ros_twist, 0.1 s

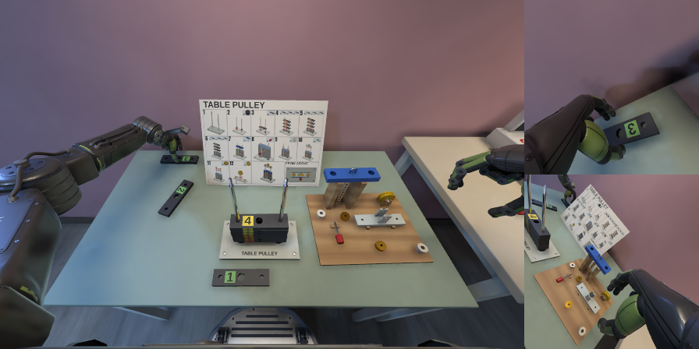R 311 -400 282, 0 1 -100, 91 41 1, 52, tips 15 13 124, 24 80 125, 7 81 125, -10 40 66, -21 39 60. L 692 346 40, 1 0 -100, -98 -19 -1, 54, tips 15 -12 124, 24 -81 125, 6 -82 125, -10 -40 66, -21 -39 59. Base. Head 0 49. Camera 100 -1 583, 66 0 -75, 0 -100 0

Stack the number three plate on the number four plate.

right_twist: {linear: {x: 0.000, y: 0.005, z: -0.001}, angular: {x: 0.00, y: 0.00, z: 0.00}}
right_gripper: {position: 0.052}
right_thumb: {thumb_x: 0.000, thumb_y: 0.000, thumb_z: 0.000}
right_index: {index_x: 0.000, index_y: 0.000, index_z: 0.000}
right_middle: {middle_x: 0.000, middle_y: 0.000, middle_z: 0.000}
right_ring: {ring_x: 0.000, ring_y: 0.000, ring_z: 0.000}
right_little: {little_x: 0.000, little_y: 0.000, little_z: 0.000}
left_twist: {linear: {x: 0.004, y: 0.006, z: 0.000}, angular: {x: 0.00, y: 0.00, z: 0.00}}
left_gripper: {position: 0.054}
left_thumb: {thumb_x: 0.000, thumb_y: 0.000, thumb_z: 0.000}
left_index: {index_x: 0.000, index_y: 0.000, index_z: 0.000}
left_middle: {middle_x: 0.000, middle_y: 0.000, middle_z: 0.000}
left_ring: {ring_x: 0.000, ring_y: 0.000, ring_z: 0.000}
left_little: {little_x: 0.000, little_y: 0.000, little_z: 0.000}
cmd_vel: {linear: {x: 0.000, y: 0.000}, angular: {z: 0.00}}
head: {pan: 0.00, tilt: 0.00}
